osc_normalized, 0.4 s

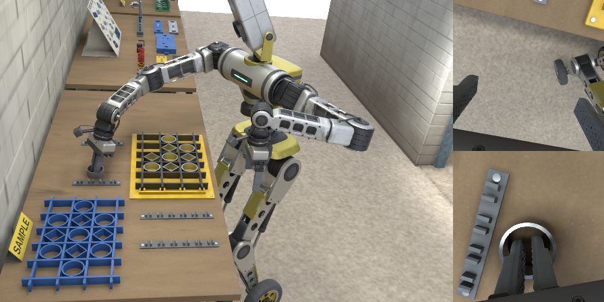R 638 -99 22, 25 0 -97, 1 -100 0, 10. L 325 345 151, 0 0 -100, -49 -87 0, 110. Base. Camera 1223 1248 975, -56 -65 -51, -79 61 10

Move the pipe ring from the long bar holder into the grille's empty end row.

[0.002, -0.001, -0.009, 0.000, 0.000, 0.000, 0.44, 0.000, 0.000, 0.000, 0.000, 0.000, 0.000, -1.00, 0.000, 0.000, 0.000]
